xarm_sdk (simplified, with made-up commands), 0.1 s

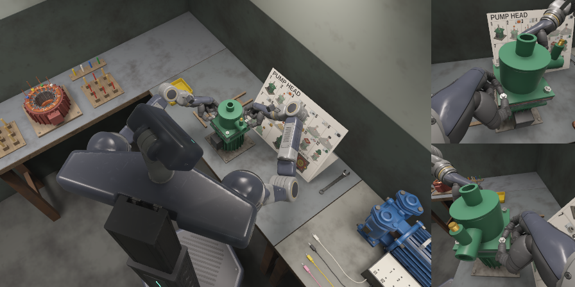R 536 -99 172, -44 53 -72, 76 64 1, 3, tips 18 34 107, 18 59 109, 7 45 63, -10 43 56, -22 42 51. L 514 36 171, -26 -51 -82, -88 48 -1, 1, tips 19 -35 107, 18 -59 108, 6 -45 62, -10 -42 56, -22 -41 51. Base. Camera -329 -306 1466, 48 19 -86, 33 -94 -3
right.set_servo_cartesian([536.2, -98.5, 172.0, 179.5, -43.9, 130.4])
right.set_gripper_position(24)
right.move_thumb(17.6, 33.9, 106.5)
right.move_index(18.5, 58.7, 108.7)
right.move_middle(6.7, 44.7, 63.3)
right.move_ring(-10.5, 42.6, 55.7)
right.move_little(-22.1, 42.0, 51.0)
left.set_servo_cartesian([513.5, 36.1, 170.6, -179.1, -35.1, -119.0])
left.set_gripper_position(13)
left.move_thumb(19.3, -35.4, 106.7)
left.move_index(18.4, -58.5, 108.2)
left.move_middle(6.3, -45.1, 62.4)
left.move_ring(-9.9, -42.2, 56.0)
left.move_little(-21.6, -41.3, 50.8)
base.move(0.0, 0.0, 0.0)

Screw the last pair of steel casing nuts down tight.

right.set_servo_cartesian([536.1, -98.1, 169.2, 180.3, -44.0, 128.9])
right.set_gripper_position(0)
right.move_thumb(21.7, 58.6, 88.5)
right.move_index(24.5, 33.6, 88.7)
right.move_middle(6.7, 44.7, 63.2)
right.move_ring(-10.7, 42.8, 55.3)
right.move_little(-21.7, 42.1, 51.1)
left.set_servo_cartesian([512.1, 34.4, 169.9, -179.6, -35.1, -118.8])
left.set_gripper_position(0)
left.move_thumb(19.3, -36.4, 106.7)
left.move_index(18.4, -57.5, 108.2)
left.move_middle(6.3, -44.3, 63.0)
left.move_ring(-10.0, -42.4, 55.8)
left.move_little(-21.3, -41.3, 50.8)
base.move(-0.1, 0.0, 0.0)
